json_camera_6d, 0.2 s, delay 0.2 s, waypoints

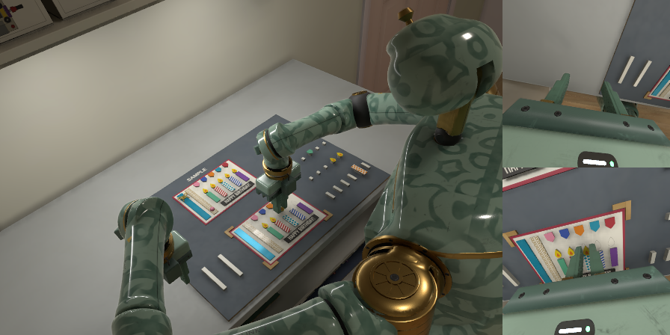R 74 97 1159, 9 73 68, 72 -51 46, 13. L -162 244 918, 9 73 67, 72 -51 47, 60. Base. Camera 893, -8 -73 -67
{"right": {"position": [0.074, 0.097, 1.159], "rotation": [-0.687, -0.450, 0.571, 0.722, -0.514, 0.463], "gripper": 0.013}, "left": {"position": [-0.162, 0.244, 0.918], "rotation": [-0.689, -0.445, 0.571, 0.719, -0.513, 0.468], "gripper": 0.060}, "base": [0.000, 0.000, 0.000]}

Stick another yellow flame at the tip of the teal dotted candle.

{"right": {"position": [0.072, 0.105, 1.160], "rotation": [-0.688, -0.446, 0.573, 0.721, -0.510, 0.470], "gripper": 0.012}, "left": {"position": [-0.162, 0.245, 0.918], "rotation": [-0.694, -0.439, 0.570, 0.714, -0.517, 0.472], "gripper": 0.060}, "base": [0.000, 0.000, 0.000]}
